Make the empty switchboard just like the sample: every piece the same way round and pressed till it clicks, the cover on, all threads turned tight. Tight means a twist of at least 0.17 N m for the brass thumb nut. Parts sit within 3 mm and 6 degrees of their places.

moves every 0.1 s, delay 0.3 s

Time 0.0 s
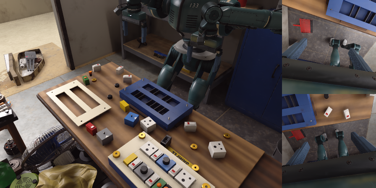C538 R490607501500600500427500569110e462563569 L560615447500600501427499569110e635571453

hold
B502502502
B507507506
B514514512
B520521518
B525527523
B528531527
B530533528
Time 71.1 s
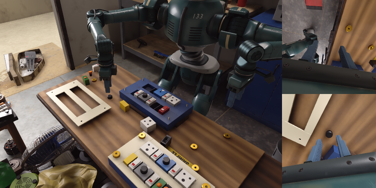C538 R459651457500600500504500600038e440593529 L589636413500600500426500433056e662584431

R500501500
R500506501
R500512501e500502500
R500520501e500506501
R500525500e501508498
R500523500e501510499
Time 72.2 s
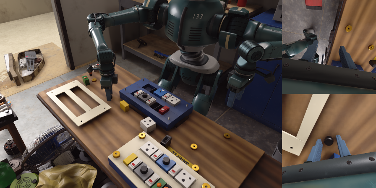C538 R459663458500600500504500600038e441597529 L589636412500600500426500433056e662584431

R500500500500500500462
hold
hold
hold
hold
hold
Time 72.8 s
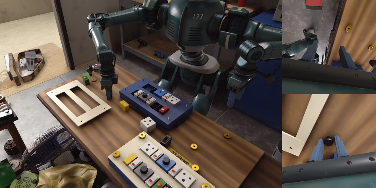C538 R459663458500600500504500600025e441597529 L589636412500600500426500433056e662584431

R500499500
R500493500
R501485500
R504473499
R510463499
R524462498
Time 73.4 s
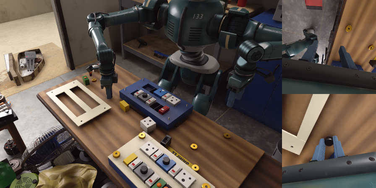C538 R459661458500600500504500600021e441597529 L589636412500600500426500433056e662584431

R538469497
R549482496
R554493496e512494474
R555498495e515495471
R556500495e518497469
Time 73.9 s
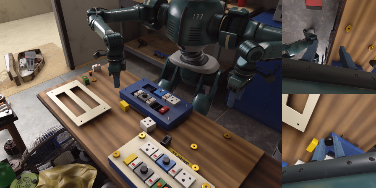C538 R472644456499600500504500600021e442590525 L589636413500600500426500433056e662584431

R555501495500500499500
R554501495
R551502496
R544504497
R529506498
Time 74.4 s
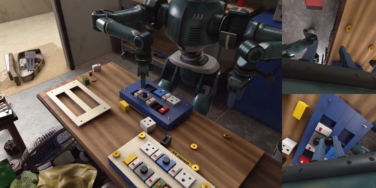C538 R503643452500600500504500600021e451587508 L589636412500600500426500433056e662584431

R515508498
R506505499
hold
R500500500
hold
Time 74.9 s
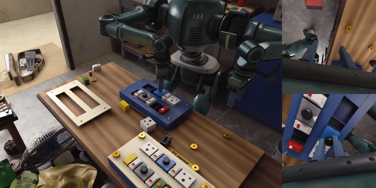C538 R520646450500600500504500600021e461589496 L589636412500600500426500433056e662584431

hold
hold
R499500500
hold
R499500500
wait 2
R500502500
R500503500
R500505500
R500506500
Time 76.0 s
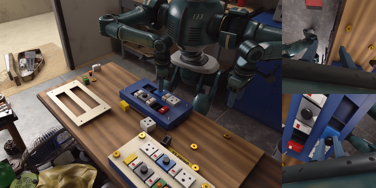C538 R520646450500600500504500600021e461589496 L589636412500600500426500433056e662584431

R500506500
R500505500
R500503500
hold
hold
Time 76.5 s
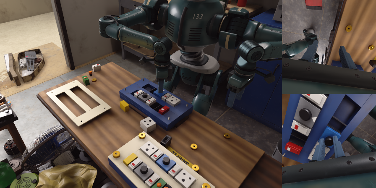C538 R520649450500600500504500600021e461590496 L589636412500600500426500433056e662584431

R500504500
R500509500
R500513500
R500517500
hold
R500515500
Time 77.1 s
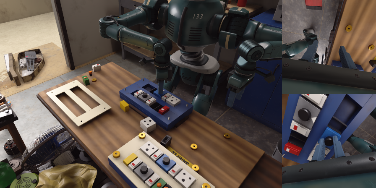C538 R520650450500600499504501600021e461591496 L589636413500600499426499433056e662584431

R500507500
R500499500
R500497500
hold
hold
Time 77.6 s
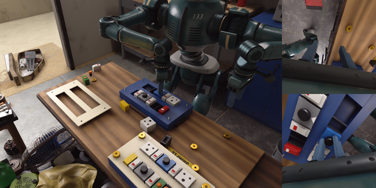C538 R520650450500600500504500600021e461591496 L589636413500600500426500433056e662584431

hold
R500497500500500500513
hold
hold
hold
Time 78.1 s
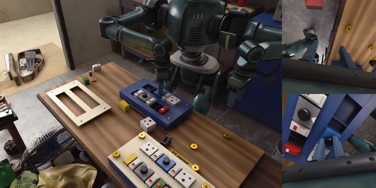C538 R520650450500600500504500600022e461591496 L589636412500600500426500432056e662584431

R500500500
R500495500
R497489499500499500525
R483488495500495500500
R467491489500490500500
R456495484500483500500
